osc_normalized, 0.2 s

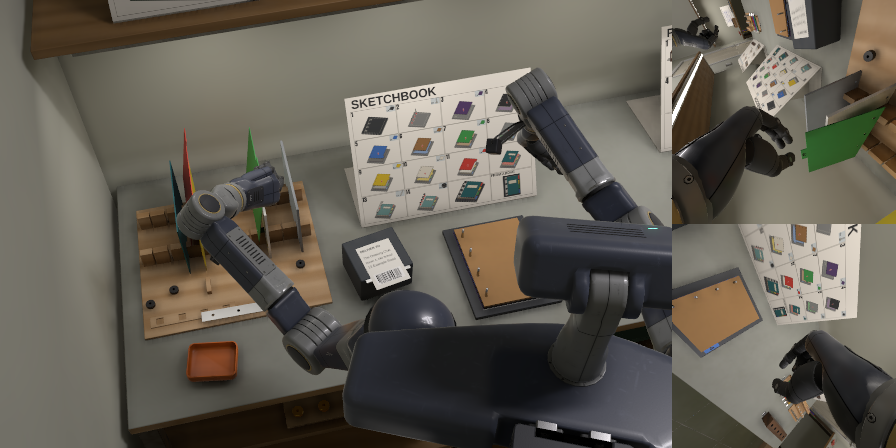R 621 19 290, -10 -65 -75, 73 47 -50, 9, tips 15 30 124, 15 64 126, 6 44 74, -10 40 66, -21 39 60. L 521 593 237, 82 37 -44, -35 93 13, 12, tips 15 -33 124, 23 -60 125, 6 -60 125, -10 -40 66, -22 -39 59. Base. Camera -494 141 1422, 61 18 -77, 23 -97 -4

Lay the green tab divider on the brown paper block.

[0.000, 0.000, 0.000, 0.000, 0.000, 0.000, 0.81, 0.000, 0.000, 0.000, 0.000, 0.000, 0.000, 0.000, 0.000, 0.000, 0.000, 0.000, 0.000, 0.000, 0.000, 0.000, 0.012, -0.015, -0.048, 0.000, 0.000, 0.000, 0.76, 0.000, 0.000, 0.000, 0.000, 0.000, 0.000, 0.000, 0.000, 0.000, 0.000, 0.000, 0.000, 0.000, 0.000, 0.000, 0.000, 0.000, 0.000]
